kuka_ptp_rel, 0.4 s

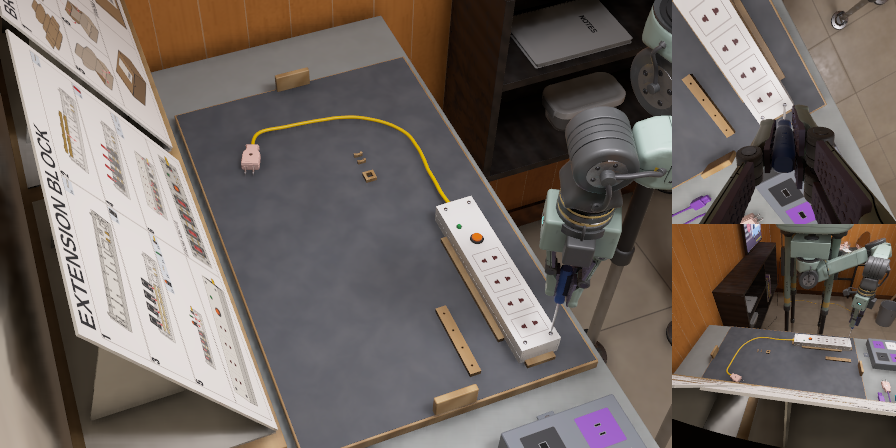R joints -106 111 73 119 62 94 100, 517 247 158, -1 -3 -100, -89 46 -1, 14. Torso joints 606. Base. Camera 972 861 1124, -17 -63 -76, -96 28 -2

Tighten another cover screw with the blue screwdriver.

PTP_REL {A1 -0.97, A2 -0.41, A3 -0.41, A4 1.24, A5 1.04, A6 -1.53, A7 -51.58}
GRIP(5.2)
SET_torso({t1 1.8})
